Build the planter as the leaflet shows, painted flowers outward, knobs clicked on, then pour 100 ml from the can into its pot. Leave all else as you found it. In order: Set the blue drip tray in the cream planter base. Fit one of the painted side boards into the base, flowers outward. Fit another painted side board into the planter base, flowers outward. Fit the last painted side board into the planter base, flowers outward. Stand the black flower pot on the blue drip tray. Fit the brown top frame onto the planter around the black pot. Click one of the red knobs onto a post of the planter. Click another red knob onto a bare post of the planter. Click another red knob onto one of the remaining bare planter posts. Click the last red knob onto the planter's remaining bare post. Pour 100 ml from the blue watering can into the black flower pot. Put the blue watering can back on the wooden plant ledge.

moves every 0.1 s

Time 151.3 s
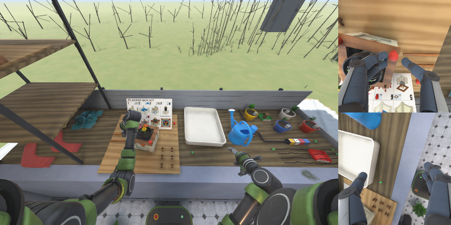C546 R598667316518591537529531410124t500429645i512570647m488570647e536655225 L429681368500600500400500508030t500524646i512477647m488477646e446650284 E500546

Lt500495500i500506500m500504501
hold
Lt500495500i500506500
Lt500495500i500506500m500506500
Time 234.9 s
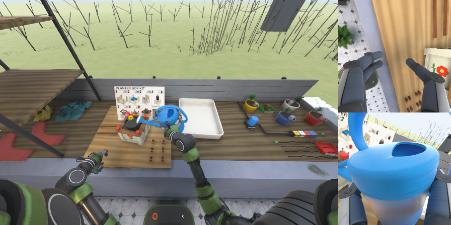C546 R502640373496521598591460512126t500425645i512572647m488571647e553659250 L403667316482591537530469590050t500534646i512467647m488467646e465655225 E500546

hold
hold
hold
hold
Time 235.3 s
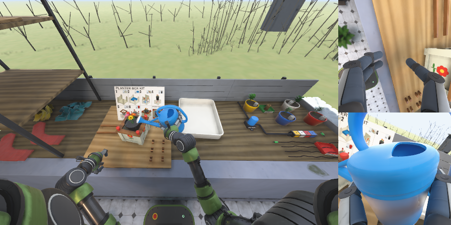C546 R502640373496521598591460512126t500425645i512572647m488571647e553659250 L403667316482591537530469590050t500534646i512467647m488467646e465655225 E500546

hold
hold
hold
hold
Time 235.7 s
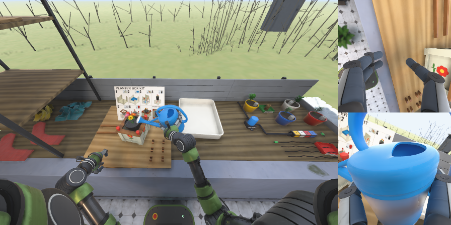C546 R502640373496521598591460512126t500425645i512572647m488571647e553659250 L403667316482591537530469590050t500534646i512467647m488467646e465655225 E500546

hold
hold
hold
hold
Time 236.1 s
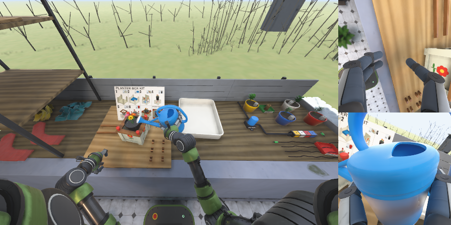C546 R502640373496521598591460512126t500425645i512572647m488571647e553659250 L403667316482591537530469590050t500534646i512467647m488467646e465655225 E500546

hold
hold
hold
hold
